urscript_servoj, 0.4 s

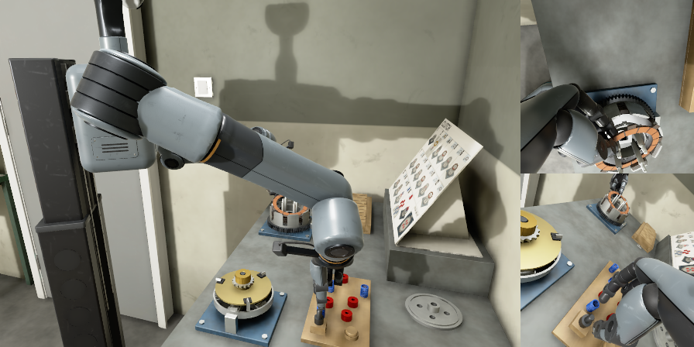R joints 28 98 -56 99 139 -47 -84, 438 -432 94, 0 0 -100, 40 92 0, 13, tips 17 26 124, 25 67 125, 6 43 75, -13 40 67. L joints 12 27 -16 107 60 -89 123, 526 107 100, 5 -95 -32, 0 -32 95, 1, tips 16 -36 124, 24 -55 125, 6 -54 125, -13 -42 56. Torso joints 715. Base. Camera 194 -963 524, 22 93 -30, 97 -23 -1
servoj([0.4892, 1.7159, -0.9804, 1.7348, 2.4250, -0.8127, -1.4629]) # right
rq_move(221) # right
set_thumb([0.017, 0.026, 0.124]) # right
set_index([0.025, 0.067, 0.125]) # right
set_middle([0.006, 0.043, 0.075]) # right
set_ring([-0.013, 0.040, 0.067]) # right
servoj([0.2084, 0.4761, -0.2811, 1.8594, 1.0495, -1.5492, 2.1506]) # left
rq_move(251) # left
set_thumb([0.016, -0.036, 0.124]) # left
set_index([0.024, -0.055, 0.125]) # left
set_middle([0.006, -0.054, 0.125]) # left
set_ring([-0.013, -0.042, 0.056]) # left
set_torso([0.715])
set_base([0.000, 0.000, 0.0000])

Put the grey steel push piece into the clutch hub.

servoj([0.4900, 1.7142, -0.9804, 1.7335, 2.4237, -0.8135, -1.4618]) # right
set_index([0.026, 0.067, 0.125]) # right
servoj([0.2096, 0.4756, -0.2813, 1.8570, 1.0496, -1.5489, 2.1501]) # left
rq_move(218) # left
set_thumb([0.017, -0.032, 0.124]) # left
set_index([0.025, -0.062, 0.125]) # left
set_middle([0.006, -0.060, 0.125]) # left
set_ring([-0.013, -0.041, 0.064]) # left
set_base([0.000, 0.000, 0.0002])
